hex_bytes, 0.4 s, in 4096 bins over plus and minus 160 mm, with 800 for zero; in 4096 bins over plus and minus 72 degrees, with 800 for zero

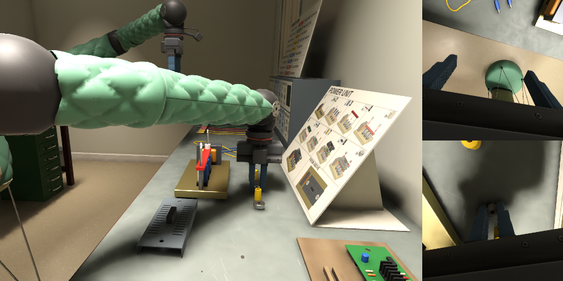R 123 292 681, 0 100 0, 100 0 -10, 15. L -129 16 1026, 0 100 1, -4 1 -100, 110. Camera 1107, 0 24 97, 100 -1 0

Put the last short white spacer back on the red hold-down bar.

7FF7FD664800800800FFF80080080080080080000D
